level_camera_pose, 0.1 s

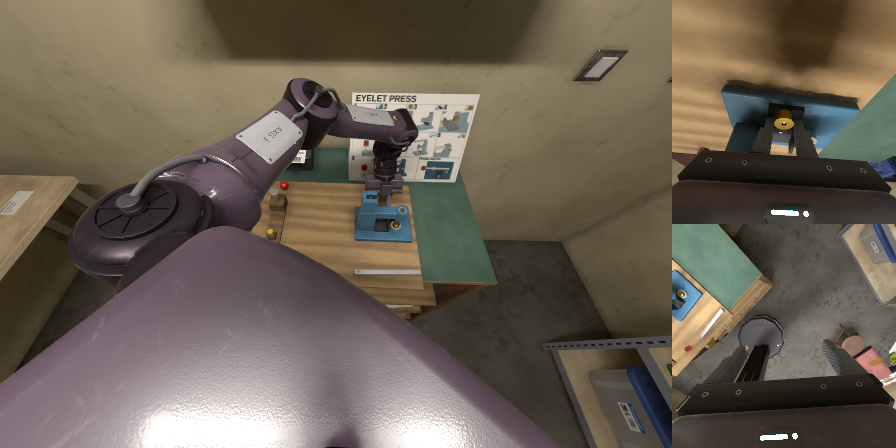R 459 262 16, 0 100 0, 77 0 -64, 110. L 151 632 424, 2 90 -44, 100 -1 3, 27. Base. Head 40 59. Camera 686, 0 86 51, 100 0 0
R615566254500600500577500436110 L538658356502590456600499503027 B500500500 E500500

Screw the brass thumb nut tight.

L538658361502590457600499503027
